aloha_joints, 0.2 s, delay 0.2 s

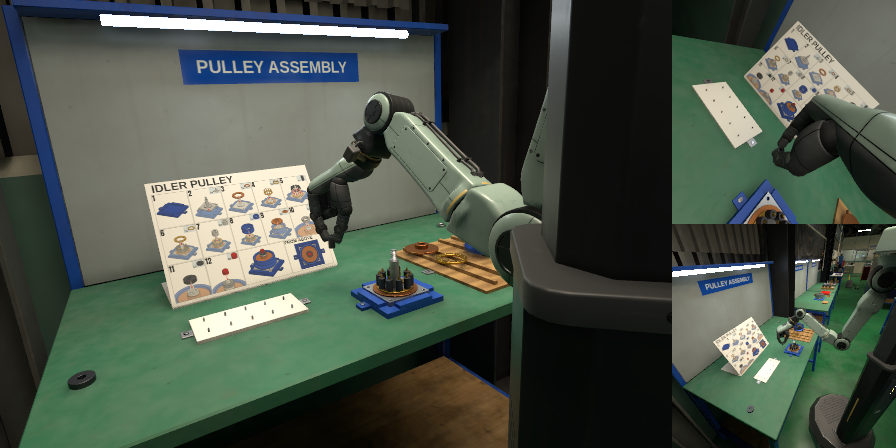R joints -49 9 117 14 -89 -18, 369 436 144, 1 5 -100, 32 95 5, 1, tips 19 42 148, 22 70 150, 8 54 76, -13 51 67. Torso joints 736. Base. Camera -360 150 352, 91 34 -23, 33 -94 -7
[-0.849, 0.165, 2.035, 0.251, -1.547, -0.313, 0.01, 0.019, 0.042, 0.148, 0.022, 0.070, 0.150, 0.008, 0.054, 0.076, -0.013, 0.051, 0.067, 0.736, 0.000, 0.000, 0.000]

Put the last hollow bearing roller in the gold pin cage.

[-0.580, 0.147, 2.032, 0.460, -1.635, -0.605, 0.00, 0.021, 0.051, 0.146, 0.023, 0.061, 0.147, 0.008, 0.054, 0.076, -0.013, 0.051, 0.067, 0.736, 0.000, 0.000, 0.000]
